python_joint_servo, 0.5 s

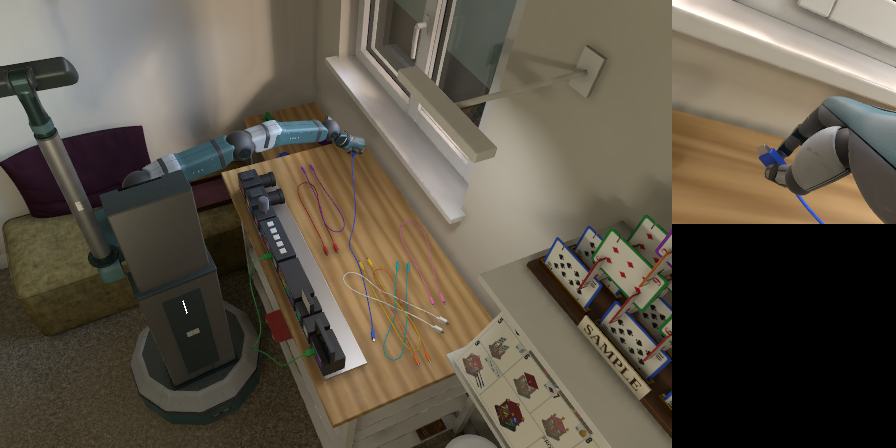R joints 88 77 30 32 31, 122 -826 935, 32 -13 -94, -38 -93 0, 0, tips 15 36 124, 16 56 126, 6 45 63. Torso joints 670. Base. Camera -1250 75 2351, 56 -34 -75, -48 -87 4
arm.servo_j([1.533, 1.343, 0.524, 0.554, 0.544])
arm.gripper.move(0.000)
arm.move_thumb(0.015, 0.036, 0.124)
arm.move_index(0.016, 0.056, 0.126)
arm.move_middle(0.006, 0.045, 0.063)
torso.move(0.670)
base.move(0.000, 0.000, 0.000)

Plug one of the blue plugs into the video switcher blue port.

arm.move_thumb(0.019, 0.055, 0.117)
arm.move_index(0.020, 0.036, 0.118)
arm.move_middle(0.006, 0.044, 0.063)
base.move(0.027, 0.000, 0.011)
